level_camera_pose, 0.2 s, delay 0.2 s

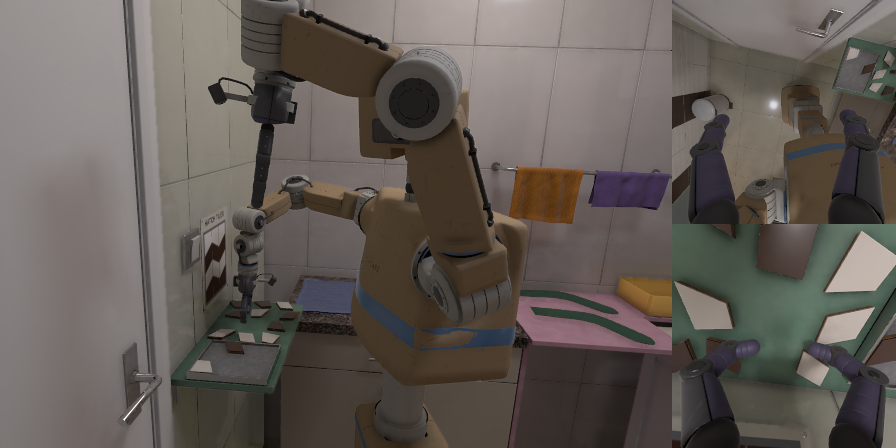R -253 571 1172, -5 100 -1, 7 0 -100, 52, tips 0 -34 132, 0 34 133. L -111 91 610, -15 99 -2, -17 0 99, 126, tips 0 75 146, 0 -74 147. Base. Camera 604, 1 22 98, 100 -4 0
R437643543495600499507500400052t500500500i500500500 L472523402485599498483500599126t500500500i500500500 B500500500

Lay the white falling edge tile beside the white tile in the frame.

R442644565495600500512500401051 L472523403485599497483500599126
